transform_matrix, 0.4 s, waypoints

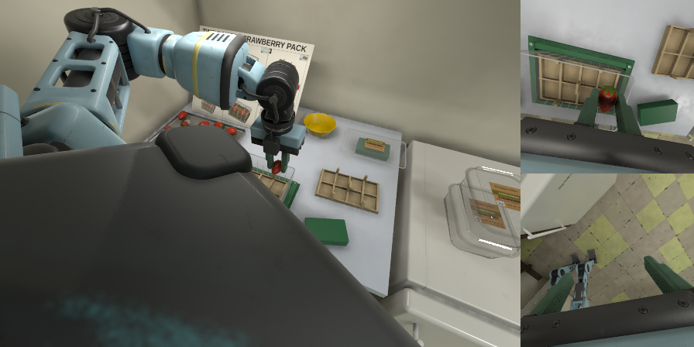R 331 -374 200, 0 0 -100, 0 -100 0, 110. L 387 340 112, 3 -4 -100, 47 -88 5, 26. Base. Head 53 50. Camera 124 61 527, 39 52 -76, 80 -60 0
right matrix: 1.000 0.000 0.000 0.331 0.000 -1.000 -0.001 -0.374 0.000 0.001 -1.000 0.200; gripper: 0.110
left matrix: 0.883 0.469 0.033 0.387 0.470 -0.882 -0.039 0.340 0.011 0.050 -0.999 0.112; gripper: 0.026
base: 0.000 0.000 0.000
head: 0.928 0.866

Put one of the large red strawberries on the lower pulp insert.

right matrix: 1.000 0.000 0.001 0.330 0.000 -1.000 0.000 -0.373 0.001 0.000 -1.000 0.200
left matrix: 0.886 0.462 0.041 0.393 0.463 -0.885 -0.046 0.335 0.015 0.059 -0.998 0.112; gripper: 0.024
